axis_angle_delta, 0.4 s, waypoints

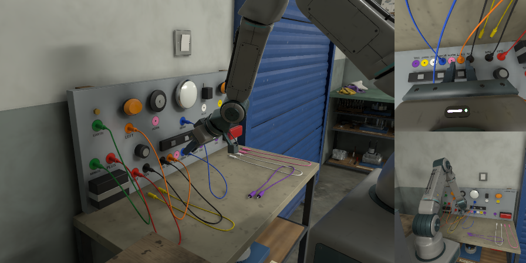R 646 37 135, 70 10 -70, -15 99 0, 23. Base. Camera 8 620 453, 69 -67 -29, -69 -72 0

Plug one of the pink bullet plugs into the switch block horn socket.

position: -5.4 -6.5 3.0; rotation: 0.30 0.50 -0.81 0.8
base: 0.1 0.0 0.0
